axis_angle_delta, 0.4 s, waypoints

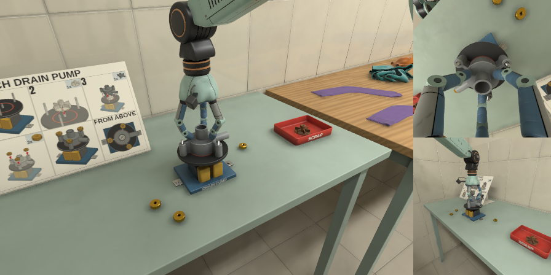R 465 285 136, 0 -1 -100, 67 74 -1, 45, tips 0 -31 147, 27 16 146, -26 15 146. Camera -51 311 422, 86 -6 -51, -10 -99 -5

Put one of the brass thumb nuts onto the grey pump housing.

position: -1.4 1.7 4.9; rotation: 0.00 0.00 1.00 8.0; gripper: 3.7; thumb: 0.0 0.5 0.0; index: -0.4 -0.2 0.0; middle: 0.3 -0.2 0.0
